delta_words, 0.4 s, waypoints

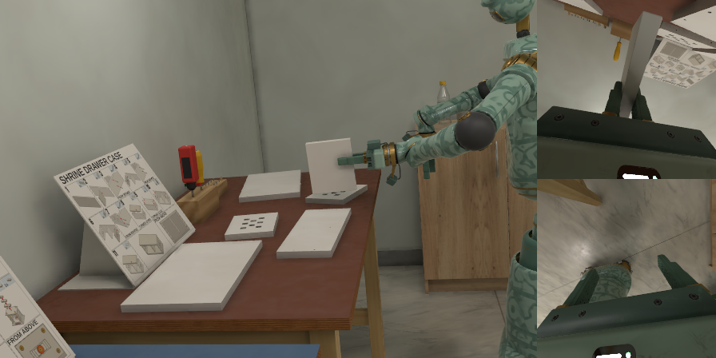R 551 540 2365, 1 100 0, 42 0 91, 100. L 176 352 1820, -98 4 20, -20 7 -98, 17. Base. Camera 1297, -2 21 98, 99 11 0

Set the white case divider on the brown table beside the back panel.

R right 0 tipaway 0 L left 7 down 37 near 9 tipnear 3 cw 1 tipleft 4 close 16 B500500500
